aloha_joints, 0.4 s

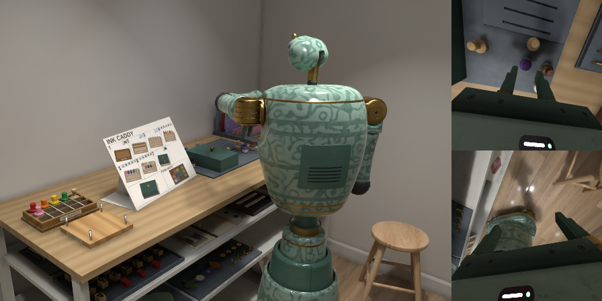R joints 1 -1 -4 101 38 -118 43, 351 -216 691, 0 0 -100, 0 -100 0, 110. L joints 91 16 -91 59 106 -102 -59, 629 150 947, 15 14 -98, 70 -71 0, 36. Torso joints 335. Base. Camera -1433 498 1573, 94 -11 -32, -11 -99 2
[1.583, 0.272, -1.585, 1.030, 1.846, -1.772, -1.034, 0.33, 0.024, -0.019, -0.066, 1.762, 0.665, -2.053, 0.752, 1.00, 0.335, 0.000, 0.000, 0.000]

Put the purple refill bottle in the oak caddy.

[1.510, 0.250, -1.587, 0.971, 1.760, -1.686, -1.091, 0.33, 0.024, -0.019, -0.066, 1.762, 0.665, -2.053, 0.752, 1.00, 0.335, 0.000, 0.000, 0.000]
